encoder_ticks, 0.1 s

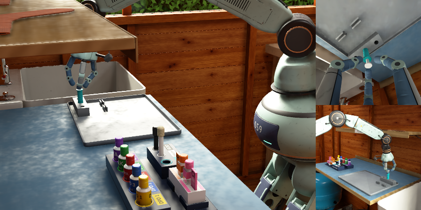R joints 29 49 60 13 53 -59, 612 -317 102, 24 0 -97, 89 39 22, 32, tips 0 -24 147, 21 12 147, -21 12 146. Torso joints 286. Base. Camera 778 1164 512, -27 -91 -32, -96 29 -1
2383,2608,2736,2194,2649,1380,32,0,-24,147,21,12,147,-21,12,146,286,0,0,2048

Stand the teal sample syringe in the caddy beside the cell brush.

2382,2623,2744,2198,2625,1374,32,0,-24,146,21,12,146,-21,12,146,286,0,0,2048
